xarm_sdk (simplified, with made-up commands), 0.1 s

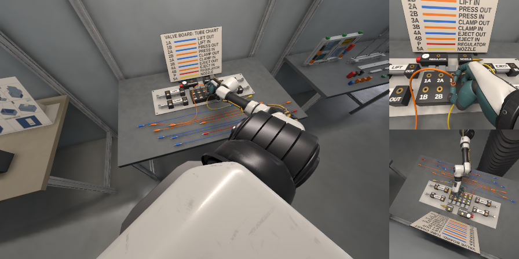R 446 -566 60, 41 35 -84, 65 -76 0, 2, tips 19 34 106, 22 57 108, 6 45 63, -10 43 56, -22 42 51. Base. Head -45 60. Camera 37 -52 695, 35 -35 -87, -71 -71 0
arm.set_servo_cartesian([446.2, -566.2, 59.6, 179.9, -33.0, 40.8])
arm.set_gripper_position(21)
arm.move_thumb(19.0, 33.7, 106.2)
arm.move_index(21.5, 57.4, 108.3)
arm.move_middle(6.5, 44.9, 63.0)
arm.move_ring(-10.3, 43.2, 55.7)
arm.move_little(-21.9, 41.6, 50.9)
base.move(0.0, 0.0, 0.0)
head.move(-44.9, 60.0)

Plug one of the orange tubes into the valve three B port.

arm.set_servo_cartesian([445.8, -566.2, 56.0, 180.1, -32.8, 40.7])
arm.set_gripper_position(0)
arm.move_thumb(19.4, 49.2, 98.2)
arm.move_index(21.7, 43.0, 99.5)
arm.move_ring(-10.7, 42.7, 56.2)
arm.move_little(-21.5, 41.4, 51.3)
